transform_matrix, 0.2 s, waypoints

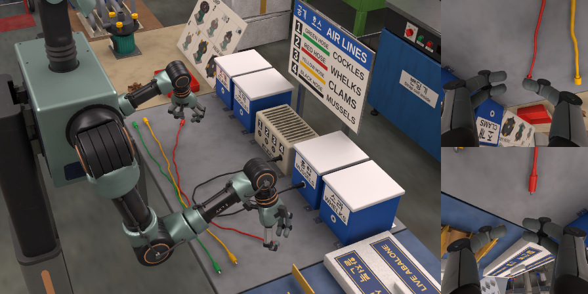R 498 -293 79, 22 -20 -96, 79 61 6, 23, tips 0 -20 130, 12 20 130, -12 19 130. L 485 347 81, 21 22 -95, -82 57 -5, 23, tips 0 21 130, 12 -19 131, -12 -20 131. Base. Camera -76 -1134 1202, 33 71 -62, 91 -42 0
right matrix: -0.568 0.793 0.220 0.498 0.770 0.606 -0.197 -0.293 -0.290 0.058 -0.955 0.079; gripper: 0.023; thumb: 0.000 -0.020 0.130; index: 0.012 0.020 0.130; middle: -0.012 0.019 0.130
left matrix: -0.531 -0.821 0.207 0.485 -0.792 0.568 0.224 0.347 -0.301 -0.045 -0.952 0.081; gripper: 0.023; thumb: 0.000 0.021 0.130; index: 0.012 -0.019 0.131; middle: -0.012 -0.020 0.131
base: 0.000 0.000 0.000

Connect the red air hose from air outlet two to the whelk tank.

right matrix: -0.568 0.793 0.221 0.498 0.767 0.607 -0.206 -0.285 -0.298 0.053 -0.953 0.082; gripper: 0.022; thumb: 0.000 -0.021 0.130; index: 0.012 0.019 0.130; middle: -0.012 0.020 0.130
left matrix: -0.532 -0.821 0.207 0.485 -0.794 0.568 0.214 0.356 -0.294 -0.050 -0.955 0.077; thumb: 0.000 0.020 0.130; index: 0.012 -0.019 0.130; middle: -0.012 -0.020 0.130
base: -0.003 0.041 0.003
